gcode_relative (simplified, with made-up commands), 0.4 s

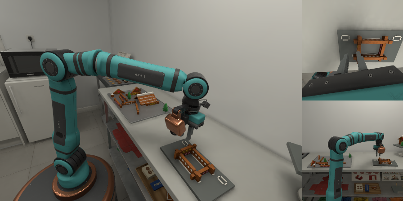R 333 -583 100, 0 0 -100, -19 -98 0, 24. Camera -132 -738 473, 73 54 -42, 62 -79 5

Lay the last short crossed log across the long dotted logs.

G91 G1 X29.5 Y39.0 Z3.6 A-0.2 B-0.3 C16.8 S24.0
